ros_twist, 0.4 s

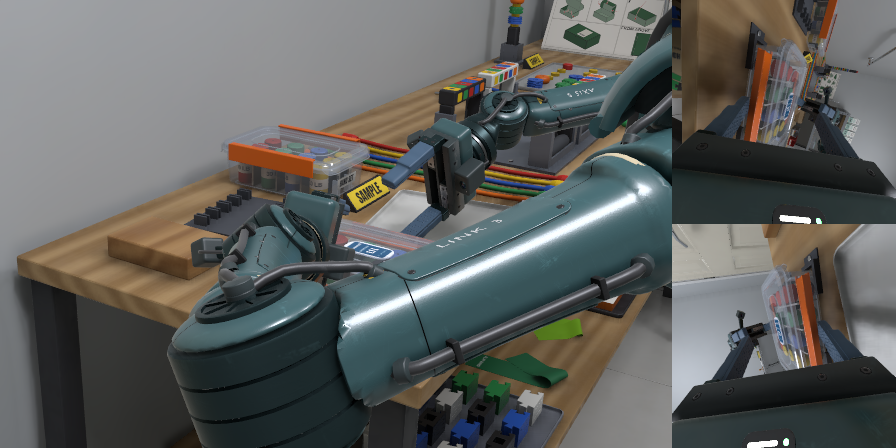R 440 -125 836, 25 89 -39, 1 -41 -91, 90. L 439 48 837, 25 -88 -40, 1 -41 91, 93. Base. Camera 3 802 1213, 46 -81 -36, -86 -50 4

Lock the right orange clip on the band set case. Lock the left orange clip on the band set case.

right_twist: {linear: {x: 0.000, y: 0.013, z: 0.039}, angular: {x: 0.00, y: 0.00, z: 0.00}}
right_gripper: {position: 0.090}
left_twist: {linear: {x: -0.001, y: -0.014, z: 0.040}, angular: {x: 0.00, y: 0.00, z: 0.00}}
left_gripper: {position: 0.093}
cmd_vel: {linear: {x: 0.000, y: 0.000}, angular: {z: 0.000}}
